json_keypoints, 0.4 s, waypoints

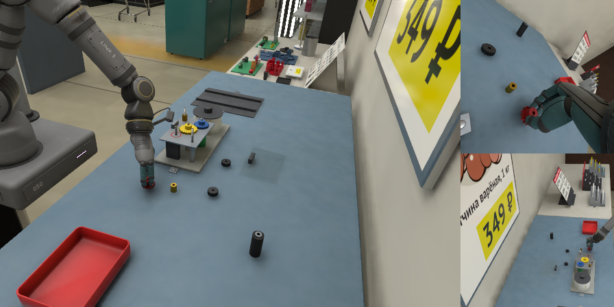R 421 59 31, 0 0 -100, 50 -86 0, 12, tips 13 26 104, 18 52 105, 3 50 105. Base. Camera 759 -486 528, -20 81 -55, 95 29 9
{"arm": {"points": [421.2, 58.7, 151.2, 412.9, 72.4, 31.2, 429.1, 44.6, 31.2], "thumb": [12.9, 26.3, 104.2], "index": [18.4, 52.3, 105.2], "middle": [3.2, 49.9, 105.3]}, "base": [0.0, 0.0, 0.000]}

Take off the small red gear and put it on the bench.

{"arm": {"points": [421.0, 58.5, 140.9, 411.7, 73.7, 20.9, 429.8, 42.9, 21.0], "thumb": [13.0, 25.0, 104.4], "index": [19.0, 54.6, 105.3], "middle": [3.2, 52.2, 105.4]}, "base": [-0.1, 0.0, 0.000]}
